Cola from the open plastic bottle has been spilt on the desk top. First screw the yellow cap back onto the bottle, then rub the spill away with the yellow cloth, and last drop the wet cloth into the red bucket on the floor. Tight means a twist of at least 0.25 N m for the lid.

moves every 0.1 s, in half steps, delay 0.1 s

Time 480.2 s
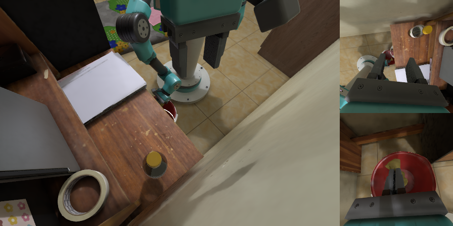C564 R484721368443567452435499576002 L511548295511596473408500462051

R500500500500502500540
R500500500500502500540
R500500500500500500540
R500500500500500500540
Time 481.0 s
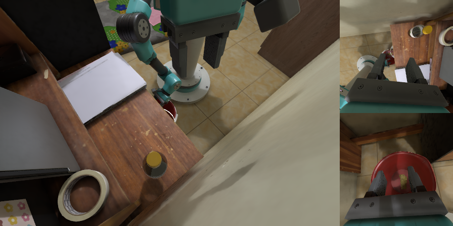C564 R484721368443567452435499576057 L511548295511596473408500462051

hold
hold
hold
R502490499
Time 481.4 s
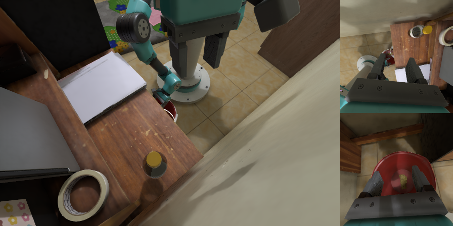C564 R484721368443567452435499576070 L511548295511596473408500462051

R502476501
R505458505
R509440510
R515424510
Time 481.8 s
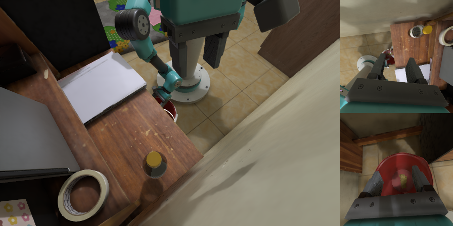C564 R484714369443567452435499576070 L511548295511596473408500462051

R521414515
R521420517
R519432518
R516448512
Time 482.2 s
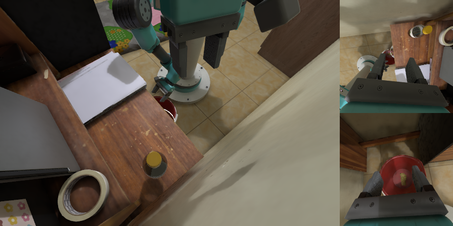C564 R489696372443567452435500576070 L511548295511596473408500462051

R510466508500500500500
R505480505
hold
hold
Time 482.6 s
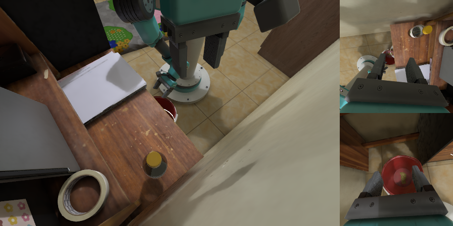C564 R491690374443567452435500576070 L511548295511596473408500462051

hold
hold
hold
hold
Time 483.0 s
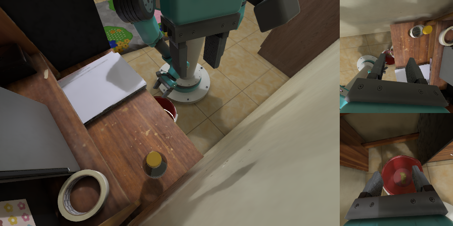C564 R491690374443567452435500576070 L511548295511596473408500462051

hold
hold
hold
hold
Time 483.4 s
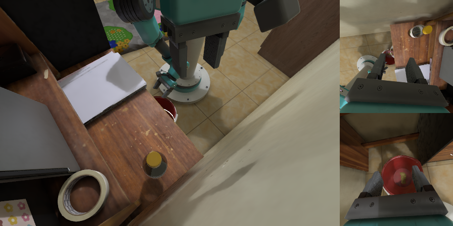C564 R490690374443567452435500576070 L511548295511596473408500462051

hold
hold
hold
hold
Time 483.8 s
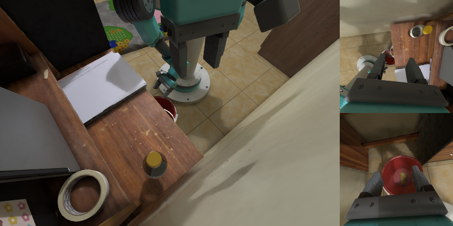C564 R490690374443567452435500576070 L511548295511596473408500462051

hold
hold
hold
hold
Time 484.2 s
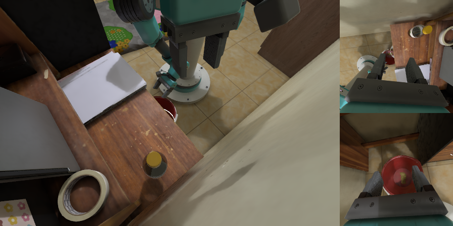C564 R490690374443567452435500576070 L511548295511596473408500462051

done
